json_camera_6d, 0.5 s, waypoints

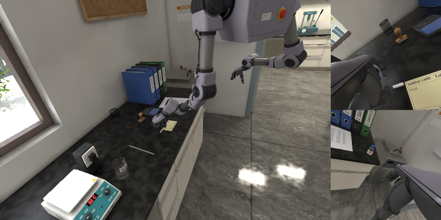R 618 -255 1428, 10 85 51, -45 -42 79, 96, tips 15 -12 123, 26 105 124, 5 106 125, -16 106 122, -40 102 103. L -40 127 1193, 11 85 51, 98 -1 -19, 13, tips 16 -27 108, 23 -66 109, 5 -43 74, -11 -40 66, -27 -38 59. Base. Camera 758, -10 -85 -51
{"right": {"position": [0.618, -0.255, 1.428], "rotation": [-0.887, 0.311, -0.341, -0.450, -0.417, 0.790], "gripper": 0.096, "thumb": [0.015, -0.012, 0.123], "index": [0.026, 0.105, 0.124], "middle": [0.005, 0.106, 0.125], "ring": [-0.016, 0.106, 0.122], "little": [-0.040, 0.102, 0.103]}, "left": {"position": [-0.040, 0.127, 1.193], "rotation": [0.155, -0.519, 0.841, 0.982, -0.012, -0.188], "gripper": 0.013, "thumb": [0.016, -0.027, 0.108], "index": [0.023, -0.066, 0.109], "middle": [0.005, -0.043, 0.074], "ring": [-0.011, -0.040, 0.066], "little": [-0.027, -0.038, 0.059]}, "base": [0.000, 0.000, 0.000]}

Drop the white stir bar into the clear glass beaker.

{"right": {"position": [0.618, -0.256, 1.429], "rotation": [-0.887, 0.312, -0.341, -0.450, -0.417, 0.790], "gripper": 0.096, "thumb": [0.015, -0.012, 0.123], "index": [0.026, 0.105, 0.124], "middle": [0.005, 0.106, 0.125], "ring": [-0.016, 0.106, 0.122], "little": [-0.040, 0.102, 0.103]}, "left": {"position": [-0.030, 0.155, 1.223], "rotation": [0.163, -0.519, 0.839, 0.981, -0.008, -0.195], "gripper": 0.013, "thumb": [0.016, -0.026, 0.108], "index": [0.023, -0.066, 0.109], "middle": [0.005, -0.043, 0.075], "ring": [-0.011, -0.040, 0.066], "little": [-0.027, -0.037, 0.060]}, "base": [0.000, 0.000, 0.000]}
